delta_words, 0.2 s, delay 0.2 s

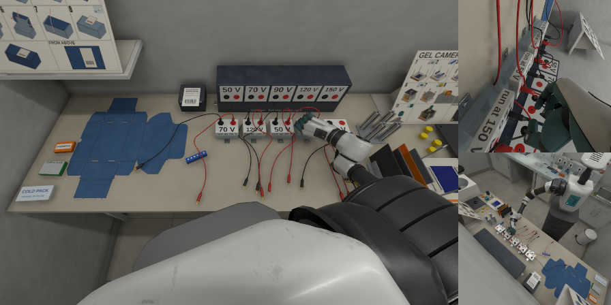R 312 616 501, 3 37 93, -100 -5 5, 8, tips 17 30 106, 18 64 108, 6 43 74, -10 40 65, -21 39 58. Base. Head -20 60. Camera 714, 0 87 49, 100 0 0

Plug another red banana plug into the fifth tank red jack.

R left 16 up 36 near 2 tipaway 2 ccw 7 tipright 5 open 31t497479511i497522511m500500500r500500500l500500502
